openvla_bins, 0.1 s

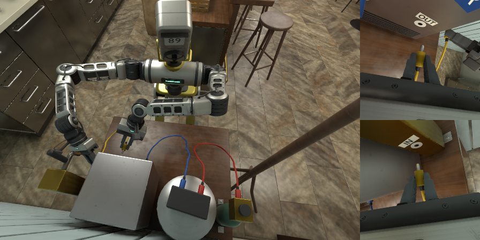R -366 194 721, 36 86 37, -87 16 48, 16. L -243 114 733, -45 77 45, -89 -35 -29, 16. Base. Camera 838, 1 -51 -86

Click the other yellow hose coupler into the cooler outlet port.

127 133 128 128 127 126 0 130 134 126 128 128 128 0 128 128 128
